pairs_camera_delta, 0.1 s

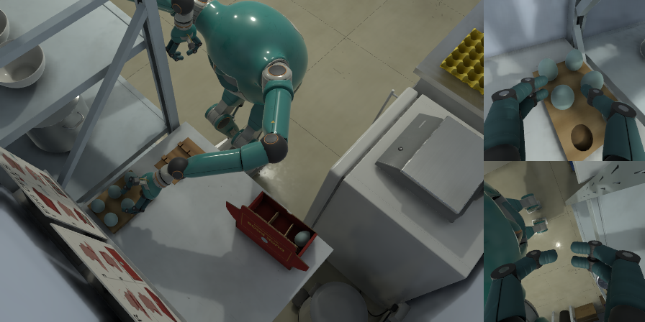R -209 -382 1503, -10 50 86, -88 37 -31, 18, tips 0 -18 130, 12 16 130, -12 17 130. L -385 130 1382, -81 46 37, -29 -86 43, 50, tips 0 34 146, 12 -33 147, -12 -33 147. Base. Camera 1376, 4 -45 -89

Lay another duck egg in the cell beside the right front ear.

R: position x=+0 y=+0 z=+0 grip=+1 thumb thumb_x=+0 thumb_y=+0 thumb_z=+0 index index_x=+0 index_y=+0 index_z=+0 middle middle_x=+0 middle_y=+0 middle_z=+0 | L: position x=+1 y=+10 z=+17 grip=-10 thumb thumb_x=+0 thumb_y=-6 thumb_z=-1 index index_x=+0 index_y=+5 index_z=+0 middle middle_x=+0 middle_y=+6 middle_z=-1 | base forward=+0 left=+0 turn_left=+0.0
